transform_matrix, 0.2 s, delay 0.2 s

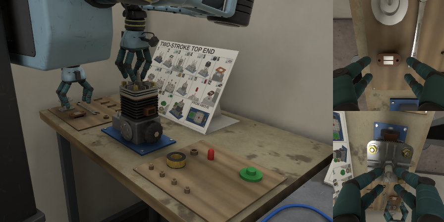R 371 64 206, 1 9 -100, -100 8 0, 20, tips 18 -18 131, 19 18 131, -19 18 131, -19 -18 131. L 359 360 63, 0 0 -100, 98 -21 0, 64, tips 18 40 131, 19 -40 131, -19 -40 131, -19 40 131. Base. Camera -278 -561 412, 74 57 -34, 61 -79 0
right matrix: -0.081 -0.997 0.007 0.371 -0.993 0.081 0.086 0.064 -0.087 0.000 -0.996 0.206; gripper: 0.020; thumb: 0.018 -0.018 0.131; index: 0.019 0.018 0.131; middle: -0.019 0.018 0.131; ring: -0.019 -0.018 0.131
left matrix: 0.207 0.978 0.001 0.359 0.978 -0.207 -0.003 0.360 -0.003 0.001 -1.000 0.063; gripper: 0.064; thumb: 0.018 0.040 0.131; index: 0.019 -0.040 0.131; middle: -0.019 -0.040 0.131; ring: -0.019 0.040 0.131
base: 0.000 0.000 0.000

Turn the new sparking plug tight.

right matrix: 0.835 -0.544 -0.080 0.354 -0.542 -0.839 0.049 0.056 -0.094 0.002 -0.996 0.207; index: 0.019 0.019 0.131
left matrix: 0.207 0.978 0.001 0.359 0.978 -0.207 -0.003 0.360 -0.002 0.001 -1.000 0.062
